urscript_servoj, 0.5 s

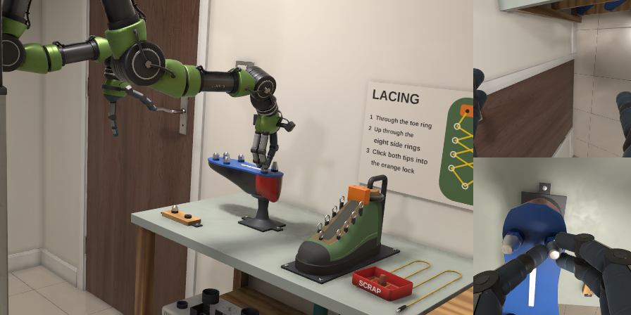R joints -5 15 75 19 -54 150, 615 -144 970, -1 0 -100, -88 -48 0, 6, tips 0 -12 145, 12 11 146, -12 11 146. L joints 9 -24 126 0 -110 0, 362 264 1037, 53 8 -85, -84 -13 -53, 126, tips 0 75 145, 12 -74 147, -12 -74 147. Torso joints 845. Base. Camera -214 -1496 1287, 47 86 -19, 88 -47 6
servoj([-0.0876, 0.2574, 1.3067, 0.3283, -0.9376, 2.6254]) # right
rq_move(242) # right
set_thumb([0.000, -0.012, 0.145]) # right
set_index([0.012, 0.011, 0.146]) # right
set_middle([-0.012, 0.011, 0.146]) # right
servoj([0.1520, -0.4186, 2.2005, 0.0016, -1.9183, -0.0013]) # left
rq_move(0) # left
set_thumb([0.000, 0.075, 0.145]) # left
set_index([0.012, -0.074, 0.147]) # left
set_middle([-0.012, -0.074, 0.147]) # left
set_torso([0.845])
set_base([0.000, 0.000, 0.0000])

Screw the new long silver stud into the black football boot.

servoj([-0.0904, 0.2535, 1.3100, 0.3104, -0.9287, 2.6524]) # right
rq_move(255) # right
set_thumb([0.000, -0.010, 0.144]) # right
set_index([0.012, 0.010, 0.146]) # right
set_middle([-0.012, 0.009, 0.145]) # right
set_base([0.000, 0.000, 0.0001])
